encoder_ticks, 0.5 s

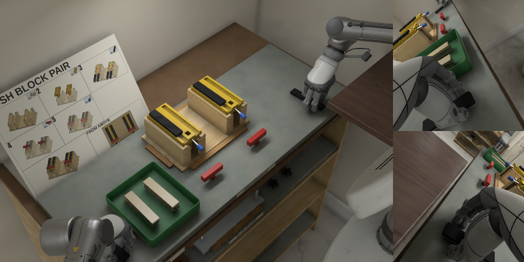R joints 60 92 -70 93 137 -72 -89, 510 -500 40, 0 0 -100, -3 100 0, 38, tips 14 23 134, 26 77 136, 7 78 135, -11 43 71. L joints 52 77 -53 119 107 -56 -36, 545 259 41, 0 0 -100, -13 99 0, 19, tips 16 -33 135, 25 -69 136, 7 -69 136, -11 -43 71. Torso joints 646. Base. Camera -17 533 1127, 48 -47 -74, -70 -71 -1
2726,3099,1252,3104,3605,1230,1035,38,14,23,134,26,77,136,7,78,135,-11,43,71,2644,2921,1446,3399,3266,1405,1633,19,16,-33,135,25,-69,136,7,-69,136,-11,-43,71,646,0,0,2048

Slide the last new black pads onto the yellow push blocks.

2726,3099,1252,3104,3606,1230,1035,20,16,35,135,25,68,136,6,69,135,-11,43,71,2643,2921,1446,3400,3265,1406,1633,4,19,-49,129,25,-63,133,7,-61,131,-11,-43,71,646,0,0,2048
